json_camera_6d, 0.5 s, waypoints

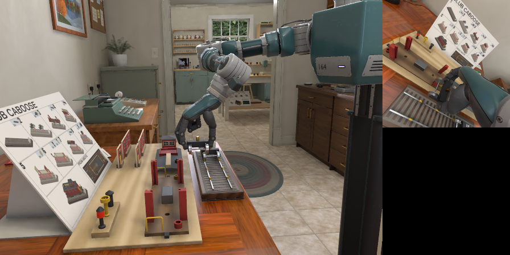R 17 44 806, 3 97 24, -100 4 -6, 54, tips 15 12 125, 24 81 125, 6 81 125, -10 42 56, -22 41 51. Base. Camera 358, -3 -97 -23
{"arm": {"position": [0.017, 0.044, 0.806], "rotation": [0.070, 0.235, -0.969, -0.997, 0.043, -0.062], "gripper": 0.054, "thumb": [0.015, 0.012, 0.125], "index": [0.024, 0.081, 0.125], "middle": [0.006, 0.081, 0.125], "ring": [-0.010, 0.042, 0.056], "little": [-0.022, 0.041, 0.051]}, "base": [0.000, 0.000, 0.000]}

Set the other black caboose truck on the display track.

{"arm": {"position": [0.074, 0.090, 0.828], "rotation": [0.071, 0.243, -0.967, -0.997, 0.055, -0.060], "gripper": 0.039, "thumb": [0.016, 0.031, 0.122], "index": [0.023, 0.071, 0.124], "middle": [0.006, 0.072, 0.123], "ring": [-0.011, 0.043, 0.056], "little": [-0.021, 0.040, 0.052]}, "base": [0.000, 0.000, 0.000]}
